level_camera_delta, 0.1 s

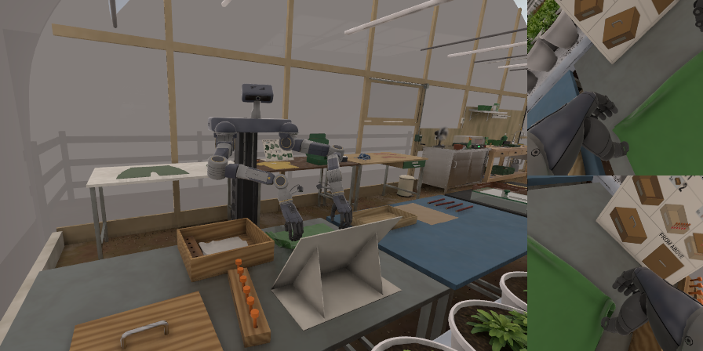R 145 516 1084, -9 99 14, 55 16 -82, 59, tips 15 10 124, 21 83 125, 4 84 125, -13 83 122, -28 85 109. L 383 516 1216, -6 99 15, -35 -16 92, 59, tips 15 -10 124, 21 -83 125, 4 -84 125, -13 -84 122, -28 -85 110. Base. Camera 589, 1 23 97, 100 -3 0

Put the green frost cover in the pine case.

R514493510499471497500t500499500i500500500m500500500r500501500l500501500 L474494515497529501500t500500500i500500500m500500500r500499500l500501500 B500500500
